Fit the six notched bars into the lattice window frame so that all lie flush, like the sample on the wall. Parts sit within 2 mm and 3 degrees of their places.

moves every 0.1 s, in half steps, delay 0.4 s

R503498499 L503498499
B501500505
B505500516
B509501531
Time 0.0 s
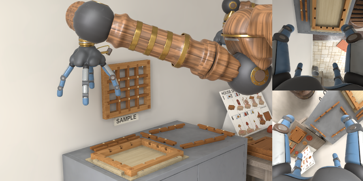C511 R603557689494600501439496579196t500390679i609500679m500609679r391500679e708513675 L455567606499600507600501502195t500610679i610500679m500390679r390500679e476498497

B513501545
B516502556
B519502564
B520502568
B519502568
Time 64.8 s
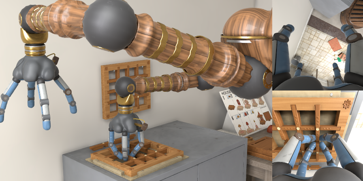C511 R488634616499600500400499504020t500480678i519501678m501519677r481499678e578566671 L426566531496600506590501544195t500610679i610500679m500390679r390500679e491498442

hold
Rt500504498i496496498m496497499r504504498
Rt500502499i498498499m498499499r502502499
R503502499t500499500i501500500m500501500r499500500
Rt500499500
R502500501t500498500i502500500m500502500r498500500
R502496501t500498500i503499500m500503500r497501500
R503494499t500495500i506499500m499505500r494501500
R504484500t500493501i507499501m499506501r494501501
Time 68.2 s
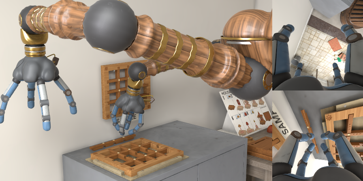C511 R485622668478596519475513404038t500471679i528500678m500529679r472500679e597537692 L426567531496600506590501544195t500610679i610500679m500390679r390500679e491498442

R500510504
R501506503502500501500
R502502501
hold
hold
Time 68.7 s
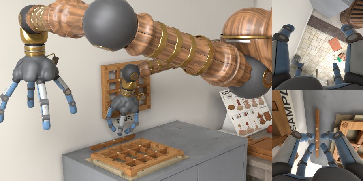C511 R480625675481596520494520402038t500471679i528500678m500529679r472500679e593537689 L426566531496600506590501544195t500610679i610500679m500390679r390500679e491497442

R504506502
R500514504
R497522505501500503500
R496526507503502504500
R498526508e488514492
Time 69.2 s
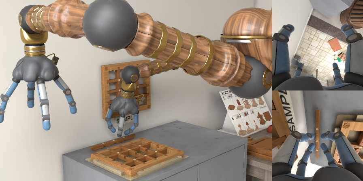C511 R480626675481596521494520402038t500471679i528500678m500529679r472500679e593538689 L426567531496600506590501544195t500610679i610500679m500390679r390500679e491497442

R497522505502500501500
R498516504
R501514503
R501510503
R501506503
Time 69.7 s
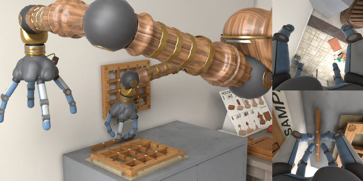C511 R479633677480595522493521403038t500471679i528500678m500529679r472500679e592541688 L426567531496600506590501544195t500610679i610500679m500390679r390500679e491498442

R502502501
hold
R502500501
Ri501500501
Rm499501501
